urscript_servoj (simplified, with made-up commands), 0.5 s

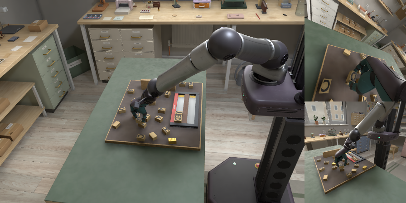R joints -48 63 -42 92 32 14 30, 615 118 83, -4 2 -100, 88 -47 -4, 18, tips 15 24 124, 15 70 125, 7 45 63, -10 42 57, -22 41 51. Torso joints 778. Base. Camera 336 1000 901, 18 -77 -62, -98 -18 -7
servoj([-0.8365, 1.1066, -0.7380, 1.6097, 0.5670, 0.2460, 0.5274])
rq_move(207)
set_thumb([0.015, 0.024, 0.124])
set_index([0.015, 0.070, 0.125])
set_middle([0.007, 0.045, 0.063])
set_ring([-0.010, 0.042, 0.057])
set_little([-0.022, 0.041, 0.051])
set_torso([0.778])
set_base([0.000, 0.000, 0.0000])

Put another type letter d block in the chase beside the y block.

servoj([-0.2596, 0.7566, -0.1849, 2.0669, 0.2159, -0.1933, 0.1090])
rq_move(247)
set_thumb([0.016, 0.038, 0.121])
set_index([0.017, 0.056, 0.122])
set_ring([-0.010, 0.043, 0.056])
set_little([-0.022, 0.042, 0.051])
set_base([0.000, 0.000, 0.0002])
